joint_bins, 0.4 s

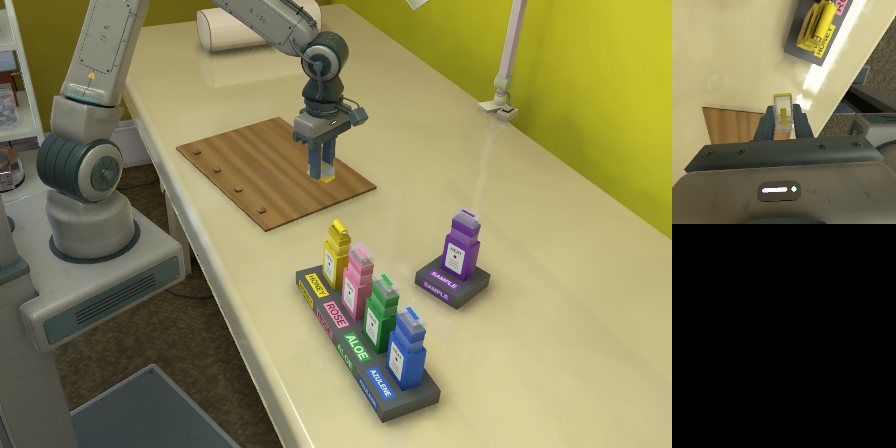R joints -16 24 -63 112 25 59 27, 410 -251 210, 0 0 -100, -100 -7 0, 24. Torso joints 514. Base. Camera -377 -1025 886, 59 55 -59, 70 -71 4

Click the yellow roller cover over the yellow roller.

162 144 117 113 144 143 139 42 127 128 128 128
